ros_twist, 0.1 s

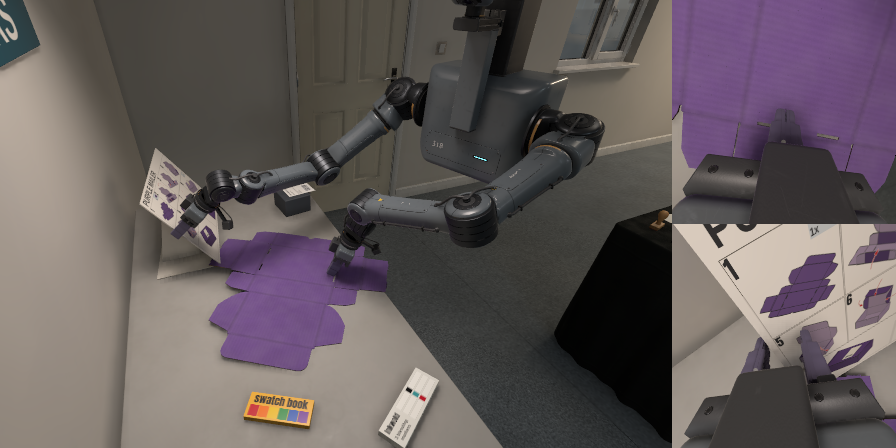R 729 -491 162, 46 -52 -72, -75 -67 0, 42. L 412 -176 19, 25 -31 -92, -77 -64 0, 0. Base. Camera 1001 454 760, -58 -61 -55, -73 68 2

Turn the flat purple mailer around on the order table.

right_twist: {linear: {x: -0.003, y: -0.006, z: -0.001}, angular: {x: 0.00, y: 0.00, z: 0.00}}
right_gripper: {position: 0.042}
left_twist: {linear: {x: 0.000, y: 0.000, z: 0.000}, angular: {x: 0.00, y: 0.00, z: 0.00}}
left_gripper: {position: 0.005}
cmd_vel: {linear: {x: 0.000, y: 0.000}, angular: {z: 0.00}}
